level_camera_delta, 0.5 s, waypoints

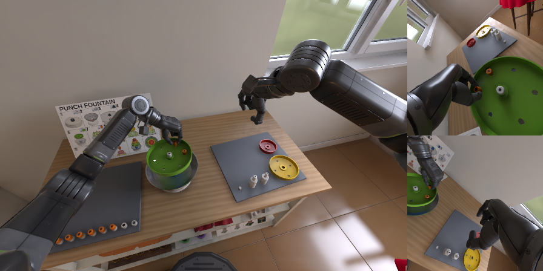R 139 328 400, -1 100 0, -34 0 94, 25, tips 16 19 106, 16 75 108, 6 44 75, -10 41 66, -21 39 59. L -124 524 467, 0 100 0, -97 0 -26, 5, tips 15 -32 125, 16 -59 126, 7 -45 63, -10 -43 56, -22 -42 51. Base. Head 0 46. Camera 1459, 0 72 69, 100 0 0

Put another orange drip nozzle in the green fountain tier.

R501500500500500500501t500500500i500500500m500500500r500500500l501500499 L501510500500501500495t501490497i502510497m500501501r500501500l501500500 B501500500
